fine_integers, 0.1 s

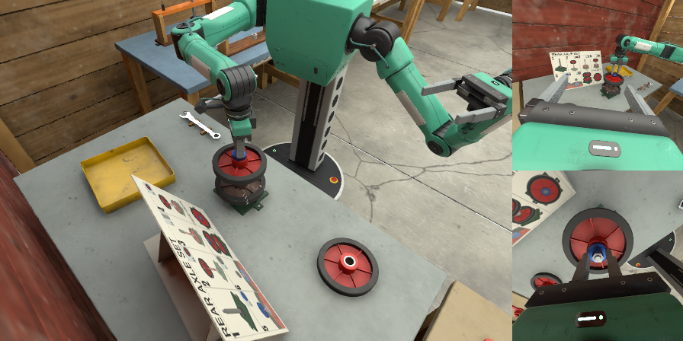R 642 101 199, 0 0 -100, -65 -76 0, 30. L 428 505 401, 71 -69 -15, -70 -71 -8, 110. Base. Camera 1113 488 764, -56 -39 -73, -59 81 2
64193,10080,19923,-29440,10958,15,3010,42823,50536,40068,19106,-8601,16985,11000,0,0,0

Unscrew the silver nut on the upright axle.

64164,10025,19917,-26002,17648,17,3010,42815,50518,40082,19111,-8619,16990,11000,2,2,-1
